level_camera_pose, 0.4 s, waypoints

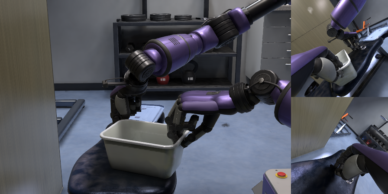R -104 564 1465, -1 100 0, -36 0 93, 2, tips 26 67 217, 42 95 219, 11 95 219, -18 75 98, -39 73 89. L 115 486 1169, -38 91 17, 83 42 -37, 0, tips 26 -70 217, 41 -93 219, 10 -93 218, -17 -73 99, -38 -73 90. Camera 1031, 0 28 96, 100 2 0
R474641616499600500464500593002t500500500i500500500m500500500r500500500l500500500 L529621542462591517583542463000t500500500i500500500m500500500r500500500l500500500

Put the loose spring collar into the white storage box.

R475625614498600501456498590000t504535486i496484493m499485492r500501499l501499500 L529621542462591517583542464000t505468487i496517493m499515492r499498499l501500500
